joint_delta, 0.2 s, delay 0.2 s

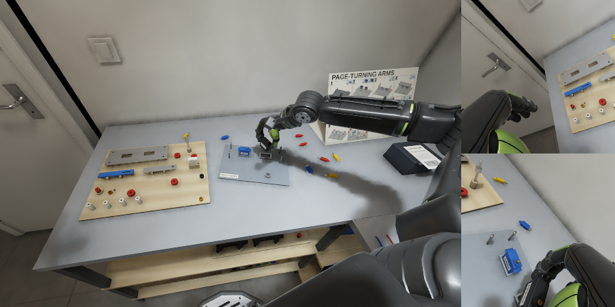R joints 99 73 -109 107 69 -47 36, 500 -344 126, -1 2 -100, 99 13 -1, 44, tips 15 17 124, 23 77 125, 7 75 125, -10 43 56, -22 42 51. L joints -2 120 34 125 104 -70 51, 378 272 375, 0 0 -100, -100 0 0, 96, tips 15 12 123, 21 -106 124, 4 -106 125, -13 -107 122, -28 -104 102. Torso joints 409. Base. Head -23 46. Camera 95 -32 579, 64 -27 -72, -39 -92 0

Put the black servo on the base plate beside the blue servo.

R471451539315795532064485t501511498i499493499m500496499r500500500l500500500 B500500500
